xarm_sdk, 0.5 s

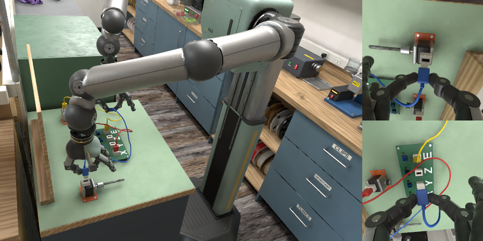R 525 -22 156, -3 11 -99, -100 0 3, 12, tips 0 -16 144, 23 77 146, 0 14 146, -23 77 145. L 666 204 97, -4 -17 -98, 100 0 -4, 12, tips 0 17 145, 23 -80 144, 0 -13 146, -23 -78 145. Base. Camera 769 858 755, -44 -70 -56, -89 44 15
right.set_servo_cartesian([525.4, -22.3, 155.6, 178.4, 6.2, -90.3])
right.set_gripper_position(78)
right.move_thumb(0.0, -15.6, 144.1)
right.move_index(23.0, 76.8, 145.7)
right.move_middle(0.0, 13.7, 146.1)
right.move_ring(-23.0, 77.1, 145.3)
left.set_servo_cartesian([665.8, 204.2, 97.2, -177.4, 9.8, 90.7])
left.set_gripper_position(83)
left.move_thumb(0.0, 16.7, 144.7)
left.move_index(23.0, -80.1, 144.1)
left.move_middle(0.0, -13.4, 145.8)
left.move_ring(-23.0, -77.7, 144.9)
base.move(0.0, 0.0, 0.0)

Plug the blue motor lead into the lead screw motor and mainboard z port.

right.set_servo_cartesian([531.6, -1.9, 92.2, 177.4, 15.0, -90.8])
right.set_gripper_position(0)
right.move_thumb(0.0, 0.1, 137.1)
right.move_index(23.0, 77.1, 144.9)
right.move_middle(0.0, -12.1, 133.0)
right.move_ring(-23.0, 75.5, 145.7)
left.set_servo_cartesian([666.6, 202.3, 96.4, -177.5, 10.4, 90.7])
left.set_gripper_position(0)
left.move_thumb(0.0, 4.0, 139.8)
left.move_index(23.0, -78.2, 144.8)
left.move_middle(0.0, 5.8, 137.3)
base.move(-0.1, 0.1, 0.0)
